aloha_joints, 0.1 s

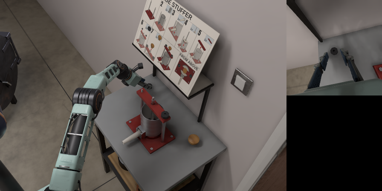R joints -48 69 -6 51 -38 36 71, 679 485 58, 64 3 -77, 5 -100 0, 50. Torso joints 325. Base. Camera 62 -400 1224, 37 53 -76, 83 -56 1
[-0.833, 1.205, -0.097, 0.889, -0.669, 0.632, 1.243, 0.36, 0.325, 0.000, 0.000, 0.000]

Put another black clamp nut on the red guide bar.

[-0.804, 1.285, -0.076, 0.778, -0.659, 0.645, 1.197, 0.33, 0.325, 0.000, 0.000, 0.000]
